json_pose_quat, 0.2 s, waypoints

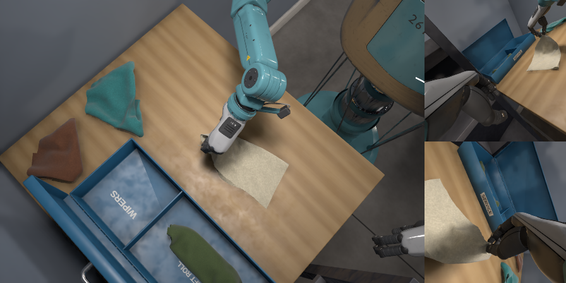R 536 -214 946, 7 -33 -94, 97 22 0, 0, tips 16 37 124, 22 52 125, 4 52 126. L 438 212 988, 11 -19 -98, -91 37 -17, 36, tips 15 -21 124, 21 -73 125, 4 -73 125. Base. Camera 724 -43 1773, -22 -20 -96, -70 72 1
{"right": {"position": [0.536, -0.214, 0.946], "rotation": [0.134, 0.613, 0.771, -0.109], "gripper": 0.000, "thumb": [0.016, 0.037, 0.124], "index": [0.022, 0.052, 0.125], "middle": [0.004, 0.052, 0.126]}, "left": {"position": [0.438, 0.212, 0.988], "rotation": [0.009, 0.550, -0.828, 0.108], "gripper": 0.036, "thumb": [0.015, -0.021, 0.124], "index": [0.021, -0.073, 0.125], "middle": [0.004, -0.073, 0.125]}, "base": [0.000, 0.000, 0.000]}

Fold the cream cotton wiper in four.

{"right": {"position": [0.534, -0.204, 0.951], "rotation": [0.186, 0.609, 0.757, -0.149], "thumb": [0.017, 0.054, 0.119], "index": [0.020, 0.043, 0.121], "middle": [0.004, 0.047, 0.123]}, "left": {"gripper": 0.037}}
